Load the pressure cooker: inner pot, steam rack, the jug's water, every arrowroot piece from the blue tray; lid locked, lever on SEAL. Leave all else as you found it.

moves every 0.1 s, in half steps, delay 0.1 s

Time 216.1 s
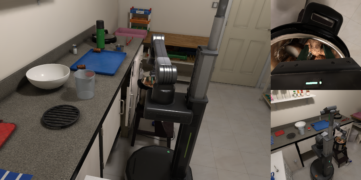C530 R565733698500600500595501531046e553605635

R486416476500502500540
R476416458498506500540
R470424448498508500540
R468434446500506500537
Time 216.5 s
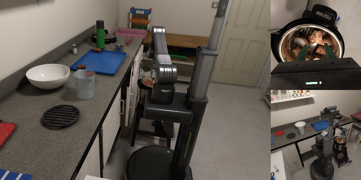C530 R562715692500600500596500528074e550586628

R474450454500506500500
R482464466
R488480480500502500500
hold
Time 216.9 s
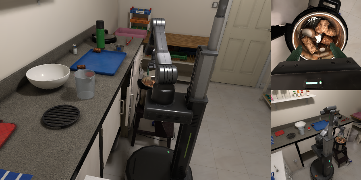C530 R557705683500600500597500524100e548576623

R500498498
hold
R500498498
hold
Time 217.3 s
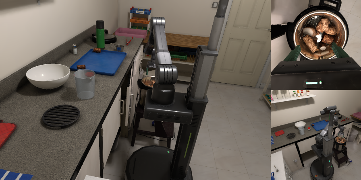C530 R556705683500600500597500524100e548576622

hold
hold
hold
R498500498
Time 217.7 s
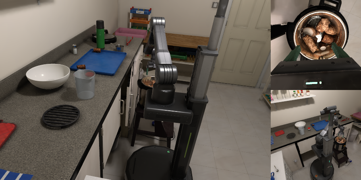C530 R556705683500600500597500524100e548576622

hold
hold
hold
R516480500
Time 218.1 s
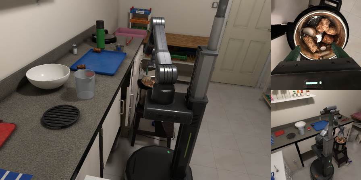C530 R556705683500600500597500524100e548576622

R534458500
R554436500
R566424498
R570420500
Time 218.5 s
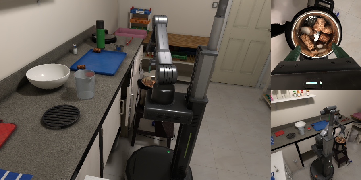C530 R565695683500600500597500524100e555568618

R566424500
R550440500
R532460498
R516480500
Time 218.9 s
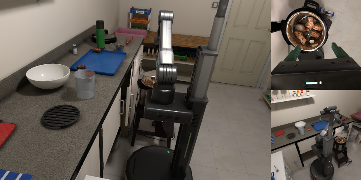C530 R578680683499600500597501524100e561562613

hold
R498500498
hold
hold
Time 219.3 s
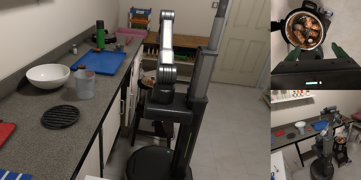C530 R579679683500600500597500524100e561562613

hold
R480488488500502500497
R458478474500506500500
R434464462500510498500
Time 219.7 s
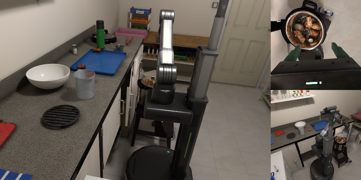C530 R576677682499600500597500523100e559559610

R416456452498514500500
R404450444500516500497
R400448440500520500500
R396446441500524500497
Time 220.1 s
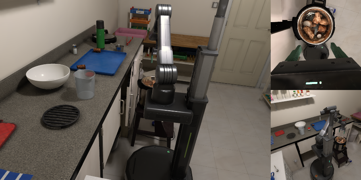C530 R557668671500600500599500512094e549548598

R396448441500526502500
R396448441498528502497
R396448441498530500500
R394450441500530500497
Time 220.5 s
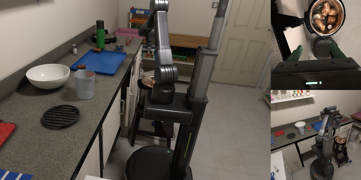C530 R534656658500600500600500491088e540539583

R394452441500532502500
R394456441500534502497
R392460441500534502500
R388468443500534502497
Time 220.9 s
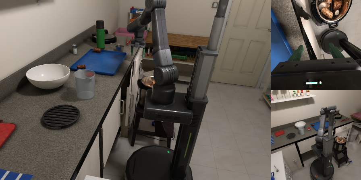C530 R511646645500600501594500466082e534534570

R386478443498534502500
R384488445498534502497
R382496445500534500500
R382500443500532500497
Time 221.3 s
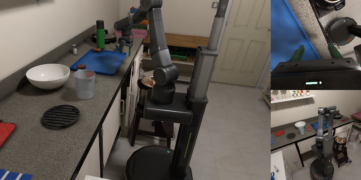C530 R485642632500600500582500443076e525535564

R384502443500532502500
R384500445500532502497
R384500445498530502500
R384500445498526502497
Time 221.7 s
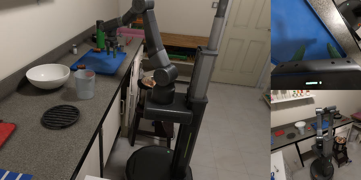C530 R459642620500600500566500425070e513539561

R384498445500524500500
R384498445500522500497
R386500447500520502500
R396500451500518502497
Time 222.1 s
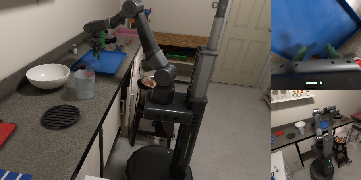C530 R432643607501600500551500414064e498546557

R410502456500514502500
R434504466500508502497
R458502478500504502500
R482500490500502502497
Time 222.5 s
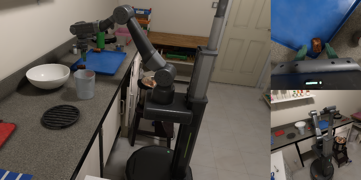C530 R414643599500600500543500410058e489553555

R496500496
R502498498500500500497
hold
R502498498500500500497
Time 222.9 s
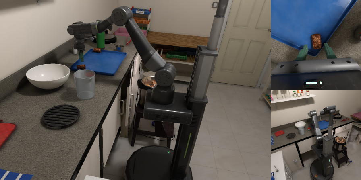C530 R413644598500600500543500410052e489554555

hold
hold
hold
R504496500
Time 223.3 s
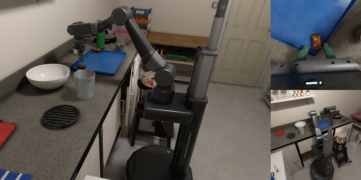C530 R413644598500600500543500410049e489553555

hold
hold
hold
R504516498500496500500
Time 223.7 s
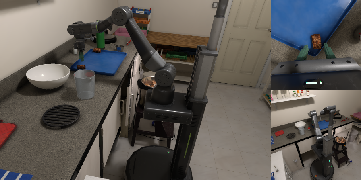C530 R413643598500600500543500410049e489553555

R508532500500492500500
R508542500500492500500
R506544500
R504538498500498500500
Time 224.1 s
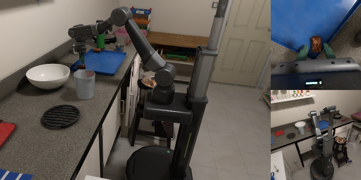C530 R414651598500600500547500412049e487555556

R502528498
R502514498
hold
hold
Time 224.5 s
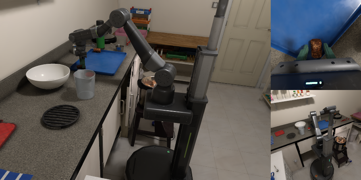C530 R414656598500600500547500412049e486557556

hold
R502514500
R502526500500500500497
R502520498
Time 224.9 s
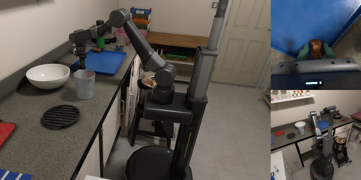C530 R414658599500600500547500412049e485558557

hold
hold
R502498500500500502497
hold
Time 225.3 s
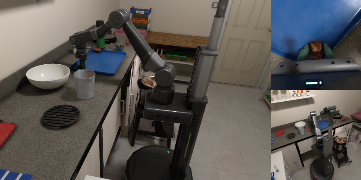C530 R414660598500600500547500412043e485558557

R502498498500500500497
hold
R500498498500500500497
hold
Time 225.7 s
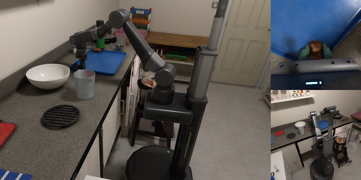C530 R414660598500600500547500412037e485558557

R502498500500500500497
hold
R502498498500500500497
R502498498502500500497
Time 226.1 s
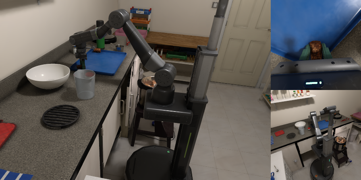C530 R414660599500600499547500412036e485558557

R502498498502500500497
hold
R502498498500500500497
R502494498
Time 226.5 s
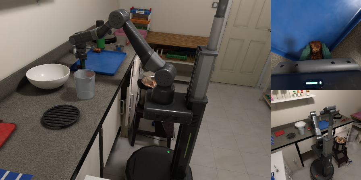C530 R414660599500600500547500412035e485558557

R502474498
R504452500
R512442502
R526444508
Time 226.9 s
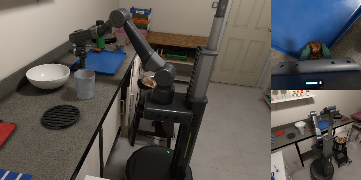C530 R415653599500600500547500412035e488555556

R556452520500502500500
R588460532
R608470539500502500500
R618480543500502500500
